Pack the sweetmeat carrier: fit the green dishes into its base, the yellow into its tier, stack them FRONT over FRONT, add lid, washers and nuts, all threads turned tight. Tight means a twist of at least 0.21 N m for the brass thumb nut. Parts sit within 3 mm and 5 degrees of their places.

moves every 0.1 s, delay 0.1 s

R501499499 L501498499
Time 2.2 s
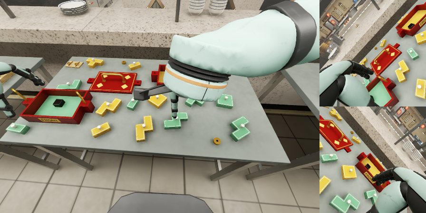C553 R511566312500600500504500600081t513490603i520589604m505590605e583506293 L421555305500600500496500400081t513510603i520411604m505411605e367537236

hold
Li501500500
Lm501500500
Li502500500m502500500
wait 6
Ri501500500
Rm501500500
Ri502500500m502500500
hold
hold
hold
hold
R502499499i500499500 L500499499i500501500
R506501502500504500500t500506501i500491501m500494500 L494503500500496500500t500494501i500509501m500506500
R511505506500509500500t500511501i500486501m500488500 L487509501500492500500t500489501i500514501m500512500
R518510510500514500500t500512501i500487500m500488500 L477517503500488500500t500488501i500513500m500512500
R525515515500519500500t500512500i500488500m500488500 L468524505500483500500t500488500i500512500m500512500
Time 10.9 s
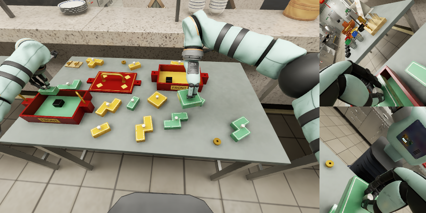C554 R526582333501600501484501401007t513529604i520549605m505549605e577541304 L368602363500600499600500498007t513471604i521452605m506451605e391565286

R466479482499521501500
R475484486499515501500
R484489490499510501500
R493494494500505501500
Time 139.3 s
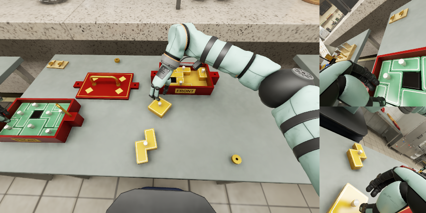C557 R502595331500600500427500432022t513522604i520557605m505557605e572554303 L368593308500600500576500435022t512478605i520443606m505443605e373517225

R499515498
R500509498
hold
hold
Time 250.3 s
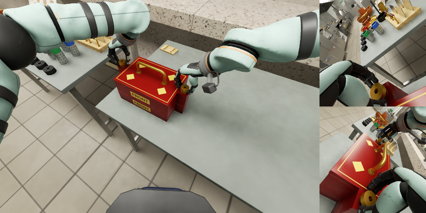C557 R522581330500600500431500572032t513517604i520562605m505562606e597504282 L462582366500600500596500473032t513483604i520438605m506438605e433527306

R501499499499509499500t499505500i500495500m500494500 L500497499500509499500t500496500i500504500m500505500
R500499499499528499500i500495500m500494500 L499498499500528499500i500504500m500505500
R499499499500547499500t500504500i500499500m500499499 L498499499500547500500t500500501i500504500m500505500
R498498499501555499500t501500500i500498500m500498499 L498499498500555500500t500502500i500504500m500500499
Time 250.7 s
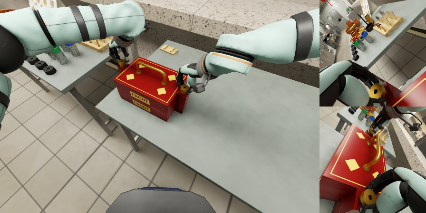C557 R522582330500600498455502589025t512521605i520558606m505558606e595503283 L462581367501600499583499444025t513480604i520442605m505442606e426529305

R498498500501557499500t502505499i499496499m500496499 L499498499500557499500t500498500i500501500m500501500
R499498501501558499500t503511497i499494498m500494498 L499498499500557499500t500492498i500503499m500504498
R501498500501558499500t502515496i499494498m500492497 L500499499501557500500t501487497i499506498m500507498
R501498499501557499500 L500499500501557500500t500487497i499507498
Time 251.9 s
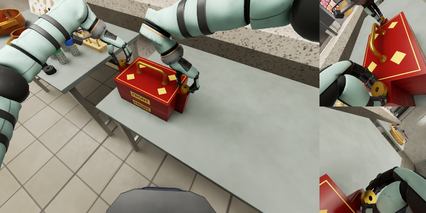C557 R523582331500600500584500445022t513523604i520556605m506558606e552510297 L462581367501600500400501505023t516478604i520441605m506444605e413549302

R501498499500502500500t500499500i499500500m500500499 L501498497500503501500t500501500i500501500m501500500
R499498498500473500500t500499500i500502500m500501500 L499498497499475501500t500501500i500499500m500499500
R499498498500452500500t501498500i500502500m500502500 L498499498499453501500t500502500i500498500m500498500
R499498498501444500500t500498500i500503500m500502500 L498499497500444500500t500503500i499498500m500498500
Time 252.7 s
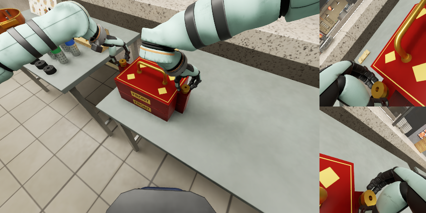C557 R523582331501600500591499540031t513518604i520561605m506562606e558501293 L461581367500600499440499420031t516482604i520437606m506440606e400544294

R500498498500444501500 L501498498500443500500t498501500
R500499498500444501500 L502498499500443500500t497501500i500501500m500499500
R501499498500444501500i500501500 L501498499500443501500
R502499498499444501500 L501498499500443502500
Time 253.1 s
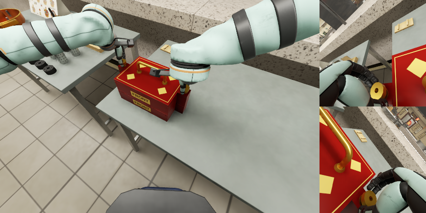C557 R522581330501600500517500599031t513518604i520561605m506562606e579498287 L462582367502600499533499406032t513483604i520438605m506438605e408535299

R502499499499445501500 L502498499500443502500
R503499499500448501500 L502498499499446501500
R503499499499451501500m500498499 L501497498499450501500t500499500i500502500m500501500
R501498500500469501500t500504500i500496500m500494499 L500497498500467501500t500495500i500506500m500505500
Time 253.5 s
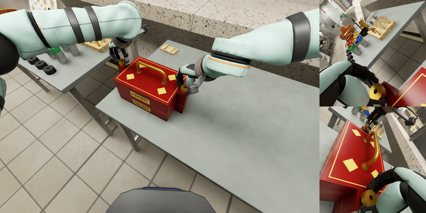C557 R523582329502600499439502579032t513518604i520562605m506562605e595503282 L462582367501600500592499460031t513483604i520439606m506439605e428528305

R499497501501492502500m500499500 L500497498500491501500
R498498500499519500500i500496500 L498498498499519501500i500506500m500505500
R499499499499543499500t500503500i500502500 L498499498500542500500t499500500i500502499m499501499
R498499500500555500500t500503500 L498499498500553499500t500494499i499504499m499503499
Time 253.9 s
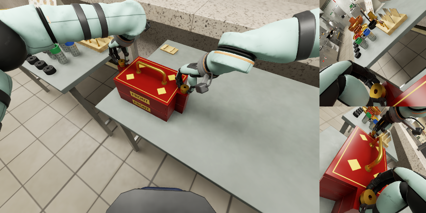C557 R523582329501600499459502591027t513521604i520559605m506561605e592501283 L462581366500600500581500441025t513480605i520443606m506443605e423529304

R498498501501558500500i499498500m500497500 L498499499500556499500t500489497i499506498m500504498
R500499501501558499500t501507498i499494499m500495498 L499498500501557499500t501487497i499508498m500506498
R500499501501558499500t501512497i499492499m499493498 L500498500501557500500
R500499500501558499500 L500498500500557500500i499509498m500506498
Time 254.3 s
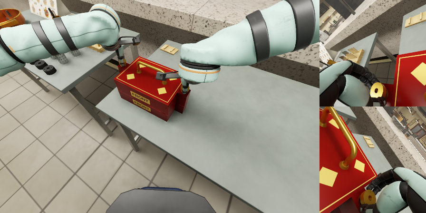C557 R523582330500600499543501590024t511522604i520557605m505558605e574498289 L462582367500600500507500400022t513478604i520443605m505444605e404538297

R501499500500558499500t503514497 L500498500500557499500
R501499500500558499500m500495499 L500498500500557499500
R501499499500557499500 L500498500500557499500
R502499499500557500500 L501498500500557499500
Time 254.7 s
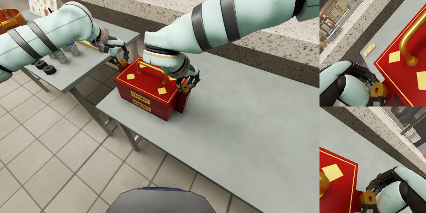C557 R523582331500600500594500535023t511522604i520557605m505558605e560501292 L461581367499600499436499423021t514478604i520442606m505444605e399544294

R502499499500558500500 L501498500500557499500
R502499499500558500500 L501498500499557499500
R502499499500557500500t504512497 L502498499499556500500t498491497m500504498
R501499499500538500500t502505499i500498499m500498499 L502498498500538500500t499496499i499505499m500502499
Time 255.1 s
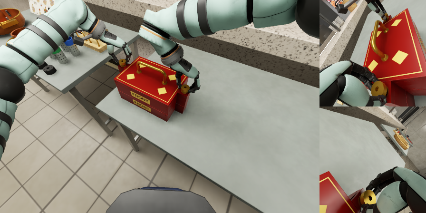C557 R523581330500600500587500451023t511522604i520557605m505558605e553509296 L462581368500600500400500499021t515476604i521441606m505444605e411549301

R501499499499511500500t500499500i500501500m500500499 L501498497500512500500t500501500i500501500m500501500
R500499499500482500500m500501500 L499498497499482500500t500501500i500499500m500499500
R499499499500458500500t501498500i500502500m500502500 L499498498499457501500t500502500i500498500m500498500
R499498498500447500500t501498500i500502500m500502500 L499498497500446501500t500502500i500498500m500498500
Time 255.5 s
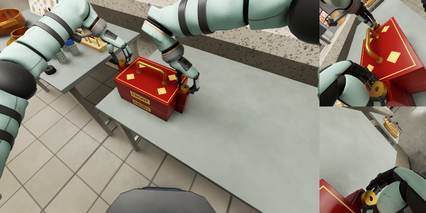C557 R523582330500600500587500451026t510521604i520558605m505560605e552511297 L461581367500600500400500499024t515478604i521440606m505443605e417548303

R500498497500444500500t500497500i500503500m500503500 L500498497500443499500t500503500i500497500m500497500
R501499498500444501500m500501500 L501499497500443499500m500497500
R501499499500444501500t501498500 L503499497500443499500i499498499m500498500
R501498499500444500500 L503499498500443499500t499502500i499500499
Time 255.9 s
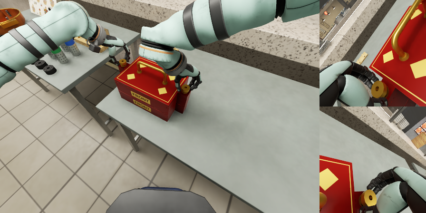C557 R523582331500600500594500535031t511518604i520561605m505562605e557502293 L461582367499600499435499424030t515481604i521437606m506439605e400546295

R501498498500444500500 L501498499500443500500i500501499
R501499498500445501500t501499500 L501498499500443500500t498501500i500502500
R501499498499445501500 L501498499500443500500m500499500
R501499499499444501500 L502498499500443501500
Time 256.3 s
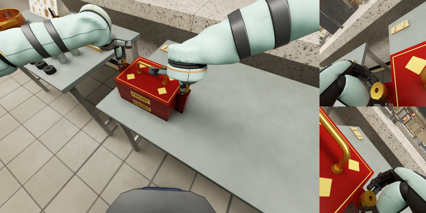C557 R522582330501600500534500594032t512517604i520561605m505562605e572497289 L462582367501600499516499401031t513482604i520438605m506439605e403538297

R502499499500444501500 L502498498499442501500
R503499498500447501500 L502498498499445501500
R502499499499450501500 L501497499500448502500
R501498500499461501500 L500497499500459502500
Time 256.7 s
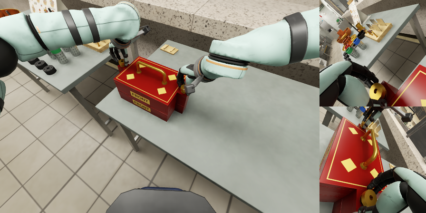C557 R522582329501600499452501588032t512517604i520561605m505562605e592501284 L462582367501600500585499447032t513482604i520438605m506438605e421531304

R500498501500481502500 L500497498500480501500
R499498500500495501500
R499498499
hold
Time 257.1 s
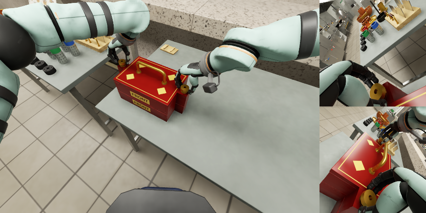C557 R523581329500600500430500571032t512517604i520561605m505562605e597503282 L462581366500600500596500472032t513482604i520438605m506438605e432527306

R500499500500502500500t500505500i500495500m500496500 L500498499499501500500t500496500i500505500m500504500
R500499500500505500500 L500498499499504500500
R499499499500516500500t500505500i500495500m500496500 L499499498500515499500t500496500i500506500m500504500
R499498498500535500500t500499500m500496500 L499499498500534499500t500499500m500504500
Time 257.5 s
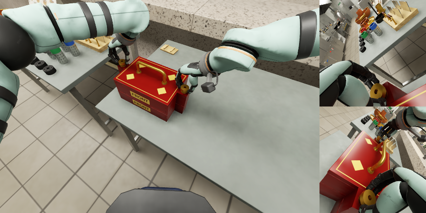C557 R522582330500600499439501579025t512520604i520558605m505558605e595502282 L461581366500600499593499462025t513479604i520442606m506442605e429528306

R498498499500550500500i500501500m500495500 L498499498500549499500t500498500i500502500m500501500
R498498500501556499500t501505499i499497499m500498499 L498499498500555499500t500493499i499504499m500502499
R499498500501557499500t501510498i499495499m500496498e449488514 L498498499501556499500t499488497i499506498m500504498
R500499499500557499500t502515496i499493498m500494497 L498498499501557499500t499487496
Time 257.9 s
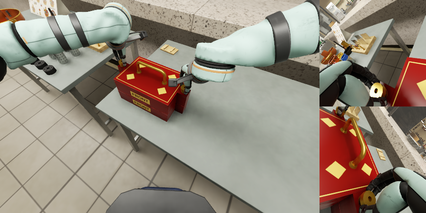C557 R522582330500600499504501600024t512520604i520557605m505557605e586499286 L462582366501600499547498412024t514479605i520443606m505443605e414534302

R500499499500557499500t502514497 L499498499501558499500t499486496i499508498m500506499
R500499499500557499500m500494498 L499498500500557499500
R500498499500557499500 L499498501500557499500t498488497
R501498499500557500500 L499498501501557499500
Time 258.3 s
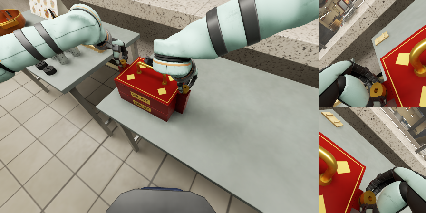C557 R523582331500600500579500561022t512522604i520555605m505557605e565498291 L462582367500600498462498407022t514478604i521443606m506443605e400542295

R501499499500557500500 L499498501501556499500
R501499499499557500500 L500498501500556499500
R501499499499557500500 L500499501499557499500
R500499499500556500500 L501498500500558499500
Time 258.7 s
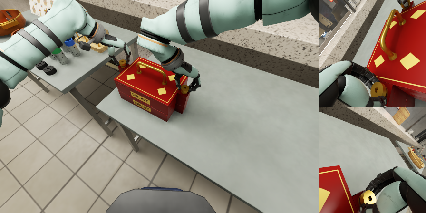C557 R523582331500600500594500467022t512522604i520556605m505558605e552508296 L461582368500600499402500479021t514477604i521442606m506443605e409550300

R500499499500546500500t501507498i500496499m500496498 L502498498500548499500t499494499i499506499m500503499
Rt500501500i500499500m500499500 Lt501500500i500502500m500501500
R500499498500493500500t500498500i499500500m500499500 L500498498500493500500t501502500i500500499m500499500
R499498498501466500500t501498500i499501500m500501500 L498498498499466501500t501502500i500499500m500498500
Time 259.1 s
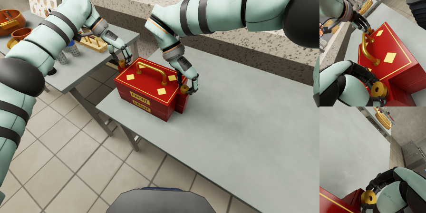C557 R523582331500600500575500434024t512522604i520557605m506559605e552512297 L461582367500600500402500518023t514478604i521441606m506444605e421548305

R498498498500448500500t500497500i500502500m500501500 L498498497499450501500t501502500i500498500m500497500
R499498499500443500500t500497500i500502500m500502500 L499498497500444500500t501503500i500498500m500497500
R501499499500443500500i500502500m500502500 L500499498500442499500i499498500m500497500
R501499499500443500500t500498500m500502499 L502499498500442499500t500502500i499499499m500498499
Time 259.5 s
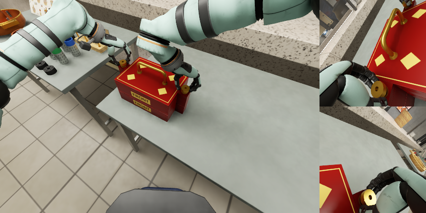C557 R523582331500600500600500504029t512519604i520560605m505561606e553505295 L461582367499600499415499447030t515481604i521438606m506439606e404549297

R501498499500444501500m500501500 L503499498500444500500i499498500
R501498499500444501500 L502498498500444500500t499501500i500500499
R501498498500444501500e541497493 L501497498500443500500i500501500m500501500
R501499498500444500500i500501500m500499500 L501498499500442500500t498501500e529482517
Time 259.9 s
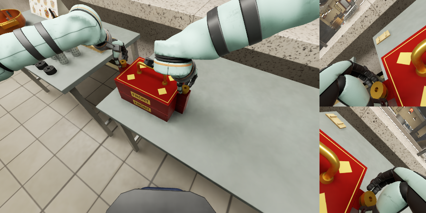C557 R522582331500600500561500579032t512517604i520561605m505562606e565497290 L461582367501600498486498401032t514482604i520437605m506438605e400541295

R501499498500445501500 L502498499500442501500
R502499498500445501500 L502497499500443502500
R502499499500445501500 L502498499500444502500
R502499499499448501500 L502498499500447501500
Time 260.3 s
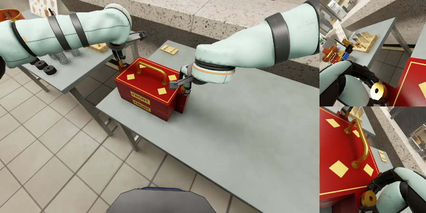C557 R522582330501600500479501598032t512517604i520562605m505562606e585499286 L461582367501600499567499426032t513483604i520438606m506439605e414533302

R502499499499455501500t501502500i500497500m500497500 L501497498499453501500t500498500i500504500m500502500
R501497501500476501500t501505500i500495500m500494500 L500497498500474501500t500495500i500506500m500505500
R500498501501500501500i500495500m500499500 L500497498500499500500i500506500
R498499499500527500500t500504500i500497500 L498498498500526500500t500496500i500502500m499500500
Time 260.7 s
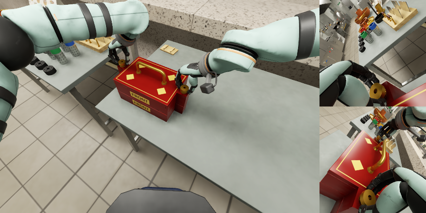C557 R522582330500600500435500576026t513521604i520558605m505559606e595502282 L461582366501600500594499467025t513480604i521442606m506441605e430527306

R498499499499548500500t500499500i500499500m500498499e473491510 L498499498500547500500t500499500i499502500m499501500
R498498500500556500500t501505499i500497499m500494499 L498499498500556499500t500495499i499504499m500503499
R498498501501558500500t502510498i499494499m500492498 L498499499500557499500t499489497i499507498m500506498
R499498501501558499500t501513496i499493498m499492497 L498499500500557499500t500487497i499508498m500506498
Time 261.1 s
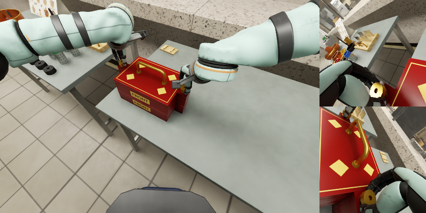C557 R522582330500600499497501600024t512522604i520557605m506558606e586499285 L462582366500600499553499415024t514479604i520442606m505443605e416533303

R500498500501558499500t502512497i499495499 L499498500501558499500i499508498e465517482
R501498500501558499500t502514497i499495499m500492498 L500498500501558499500t500487497i499509498
R501498500500558499500 L500498500501558499500
R501499499500558500500 L500498500501557499500
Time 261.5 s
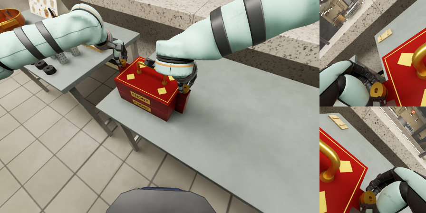C557 R523582331500600500582500558022t512522604i520555605m506557606e562499291 L462582367500600499458499409022t513478604i520443606m505444605e399542294

R501499499500558500500 L500498500500556499500
R501499499500558499500 L500498500500557499500
R501499499500557499500 L501498500500558499500
R501499498500557500500 L501498500500557499500
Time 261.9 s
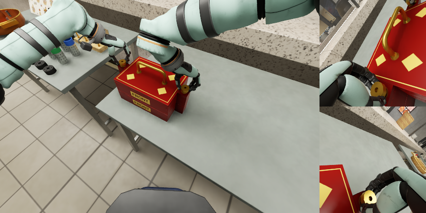C557 R523582331500600500599500485022t512523604i520556605m506558606e553504294 L461582367499600499407499462021t514477604i521442606m505444605e403548296

R501499498500553500500t501509498i500496499m499493498 L501498499500553498500t499491498i499508498m500504499
R500499499500530500500t500503499i500498499m500498499 L501498498501531499500t499497499i500503499m500501499
R500499499500502500500t500499500i499500500m500501500 L501498498501503500500t500501500i499500500m500499500
R499499498501473500500t500498500i499501500 L499498498500474500500t500501500i500499500
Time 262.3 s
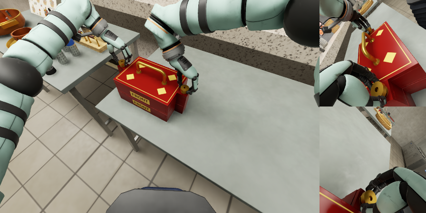C557 R523582330500600499574500433023t512522604i520556605m506559606e552512297 L461582367500600500402500520023t514478605i521442606m505443605e421547305

R499499498501452500500t500498500i500502500m500501500 L498498498499453500500t500501500i500498500m500498500
R499498498500445500500t500497500i500502500m500502500 L499498497499445500500t500502500i500498500m500497500
R500498499500444500500t500496500i500504500m500504500 L500498497500443500500t500504500i499497500m500496500
R501498500500444500500m500503499 L501499498500443500500i499497500e479489487
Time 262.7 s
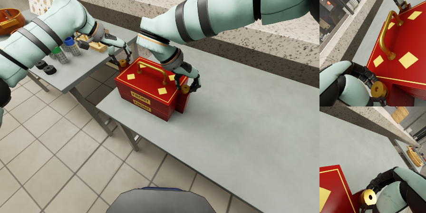C557 R523582331500600500600500497029t512519604i520560606m506561606e553505295 L461582367499600499412499452028t514480605i521438606m505440605e405549298

R501498499500443500500t500498500m500501499 L502499498500443500500m500499500
R501498498500444501500m500499499 L502498498500443500500i500500499
R501498498500444501500 L502498499501443500500t499501500i500502499
R501499498500444501500i500499500 L501498499501443500500
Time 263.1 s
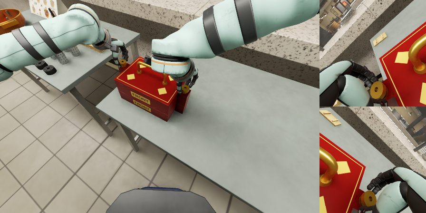C557 R523582331500600500566500575033t512517604i520562606m506562605e563498290 L462582367500600498480498402033t513482605i520436606m505438605e400542295

R501499498500444501500 L501498499500443500500
R501499498500445501500 L501498499499443501500i500501500
R502499499500445501500 L502498499499443502500
R502499499500447500500 L502497499500445502500
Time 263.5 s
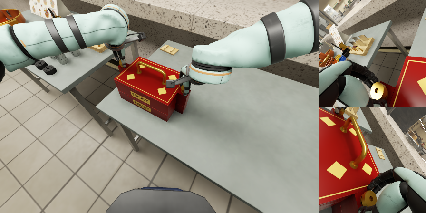C557 R522582330501600500485500599032t512517604i520561606m506562605e583498286 L461582367502600499562498421032t513483605i520438605m505438605e413535302

R502499499499451500500 L501497498500449501500
R501498500500467501500 L501497498500465501500
R500497501500487502500 L500497498500486501500
hold
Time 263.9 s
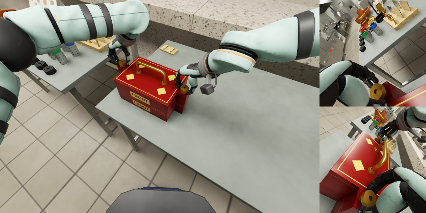C557 R522582330500600500431500573032t512517604i520561606m506562605e595502282 L462582367500600500596500472032t513483605i520438605m505438605e431528306

hold
R499499499500503500500t500501500i500498500m500499500 L500498499500503499500t500499500i500501500
R500500499500509500500t500505500i500494500m500495500 L500498499500510499500t500495500i500505500m500504500
R500500499500528500500 L499499499500528500500
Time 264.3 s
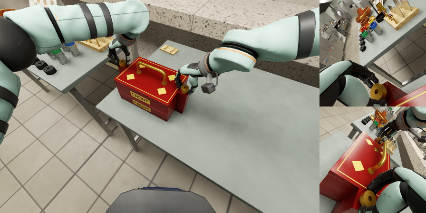C557 R522582330500600500433500574031t512517604i520560606m506561605e595502282 L462582367501600500595499469031t513482605i520439605m505438605e432528306

R498499499500547500500t500505500m500495500 L499500498500547500500t500495500i500505500m500504500
R497498500501556500500t500504500i500499499m500501500 L498499498500555499500t500501500i500505500m500504500
R498498500501558499500t501504499i500497499m500499499e451489514 L497498499501557499500t499499500i500501500m500500501
R499498500500558499500t502509498i500495499m499496499 L498498499501557499500t499493498i499503499m500501499
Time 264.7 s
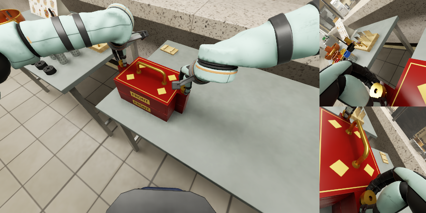C557 R522582330499600499497501600025t512521605i520557605m506559605e586499285 L462582367501600499553499415025t513480605i520443606m505443605e415534303

R500498500500558500500t502513496i499493498m499492497 L500499499500557499500t500487497i499505498m500504498
R501498500501557500500 L501499500500557499500t501486497i499508498m500505498
R501499500500557499500t503513497i499493499m500492498 L501498500501557499500t501488497i499509498
R501498499500558499500i499494499m500493498 L500498500501557499500t502488497m500505499
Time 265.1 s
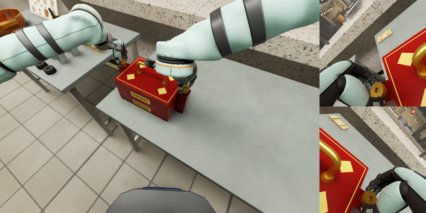C557 R522582331499600500581500558022t512522604i520555605m505558605e562499291 L462582367500600499458499409022t513477604i520442606m505444605e399544294

R501498498500558500500 L500498500501557499500i499510498
R501499498500557500500 L501498500501557499500
R501499498499557500500 L502498500500557499500
R501499498499557500500 L502498499500558500500
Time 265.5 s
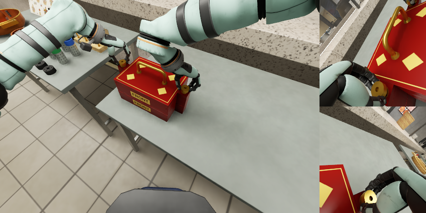C557 R523582331500600500599500485021t513523604i520555606m505558605e553504294 L461582367500600500407500463021t514477604i521442606m505445605e403549296

R501498498500552500500t501509497i499495498m500494498 L502498498501553500500t499491498i499508498m500503499
R500498498500530500500t500503499i500498499m500498499 L501498497501530500500t500497499i499503499m500501499
R500499498500502500500t500499500i500501500m500501500 L500498497500503501500t500501500i500499500m500499500
R498498498500474500500t500499500m500501500 L499498497499475501500t500501500i500498500m500498500
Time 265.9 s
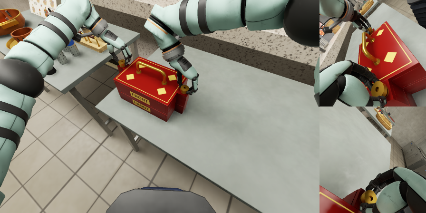C557 R523582330500600500574500433023t513522604i521556605m505559605e551512297 L461582367501600500402501520022t514478604i521441606m505445605e421548304

R498498498500453500500t500498500i500502500m500502500 L498498497499453501500t500501500i500498500m500498500
R499498498500444500500t499497500i500502500m500502500 L498498497500444501500t500502500i500497500m500497500e453499477
R500498499500443501500t499496500i500503500m500504500 L500498498500443500500t500503500i500496500m500497500
R501499499500444501500t500497500 L501499498500443500500m500498500
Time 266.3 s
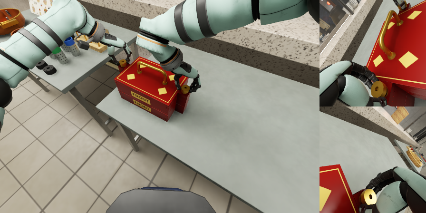C557 R523582330500600500600500498029t513520604i521560606m505562605e552505294 L461582367499600499412499452028t514480604i521437606m505440605e405549298

R501499499501444500500t500498500 L502499498500443500500t500502500
R501498499501444500500i499501500m500498500 L502498498500443500500i499501500
R501498498500444501500 L502498498500443500500t499501500i499502499
R501499498500444501500 L502498498501443500500t499501500
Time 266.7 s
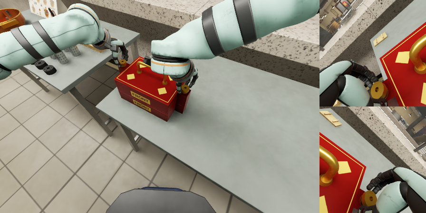C557 R522582331500600500566500575032t513518604i520562606m505563605e563497290 L461582367500600498480498402032t514482604i520436606m505439605e400541294

R501499498500444500500 L502498499501443500500
R502499499500445500500 L501498499500443501500i500501500
R502499499499445501500 L501498498499443501500
R502499499499447501500 L502497498499446501500
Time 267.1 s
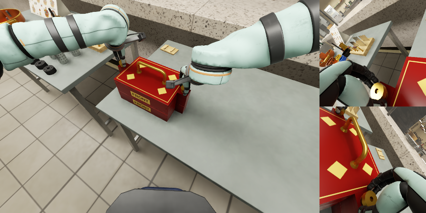C557 R522582330501600500485500599032t513517604i520562606m505562605e582497286 L461582367502600500562499422031t513482604i520438605m505439605e413534301

R503499499500451501500t500501500i500498500m500499500 L502497498499450502500t500499500m500501500
R501498500500469501500t500505500i500494500m500495500 L501497498499467501500t500495500i500504500m500505500
R500498501500493501500i500494500 L500497498500491500500
R499499500499519500500t500504500i500493499m500499499e498505505 L498499498500519500500t500496500i500505500m500505500
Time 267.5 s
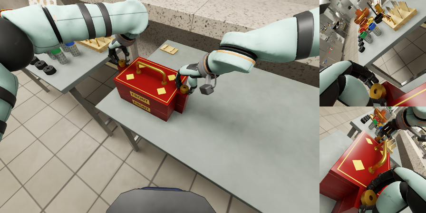C557 R522582330500600500433500574027t513520604i520559606m505560606e594501282 L461582366501600500595499469027t513480604i520440605m505441605e430528306

R498499499499543500500t500499500i500497499m500499499 L498499498500543500500t500501500i500505500m500499500
R499498500500555500500t501505499i499496499m500496499 L498499498500554500500i500505500
R499498501501558500500t502511497i499494498m500493498 L498498499500556499500t499495499i500501499m500502499e454519485
R499498500501558500500t501513497i499493498m500493498 L499498499500557499500t500488498i499503499m500506499
